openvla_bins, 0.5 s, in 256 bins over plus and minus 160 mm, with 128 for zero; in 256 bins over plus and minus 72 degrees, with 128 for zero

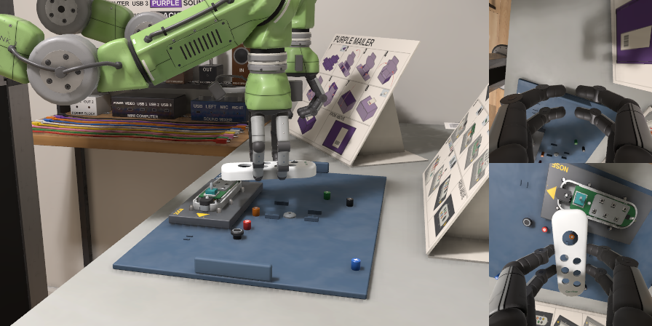R 38 5 931, 2 97 25, -5 -25 97, 42, tips 18 -29 146, 18 30 146, -18 30 146, -18 -29 146. L 107 -95 1247, 0 97 25, 100 -1 4, 12, tips 18 14 130, 18 -14 130, -18 -15 131, -18 14 131. Base. Camera 331, -1 -97 -25

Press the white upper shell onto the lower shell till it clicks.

81 120 155 127 40 104 55 128 128 128 128 128 128 128 128 128 128 128 128 128 128 128 128 128 128 25 128 128 128 128 128 128 128 128 128 128 128 128 128 128 128
